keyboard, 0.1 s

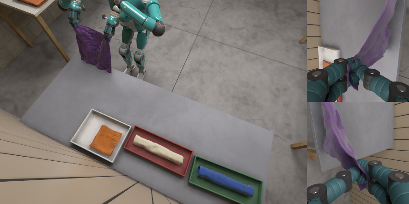R -550 831 987, -21 71 -68, -32 -70 -64, 0, tips 0 -6 146, 12 4 147, -12 4 148. L -294 830 859, -38 72 -58, 32 69 65, 0, tips 0 5 146, 12 -5 148, -12 -4 147. Base. Camera 1116, 2 91 42, 100 -2 0

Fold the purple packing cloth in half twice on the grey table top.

B -2 0 0.0
